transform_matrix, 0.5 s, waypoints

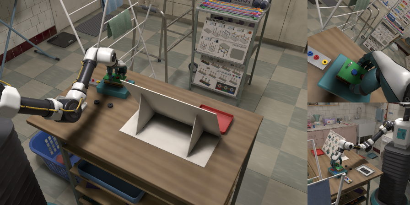R 610 -418 85, 2 9 -100, 98 -20 0, 54, tips 15 11 125, 21 80 126, 4 80 125, -12 80 122, -28 76 109. Base. Camera -614 -804 993, 75 11 -65, 14 -99 -1
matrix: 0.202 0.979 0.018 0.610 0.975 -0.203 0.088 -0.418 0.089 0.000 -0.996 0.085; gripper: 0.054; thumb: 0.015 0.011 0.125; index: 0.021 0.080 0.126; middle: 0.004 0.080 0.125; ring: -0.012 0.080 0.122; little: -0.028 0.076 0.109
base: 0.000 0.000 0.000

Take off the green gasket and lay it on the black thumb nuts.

matrix: 0.203 0.979 0.018 0.610 0.975 -0.204 0.088 -0.418 0.090 0.000 -0.996 0.125; gripper: 0.038; thumb: 0.015 0.022 0.124; index: 0.021 0.075 0.125; middle: 0.004 0.078 0.125; ring: -0.012 0.079 0.122; little: -0.028 0.077 0.109
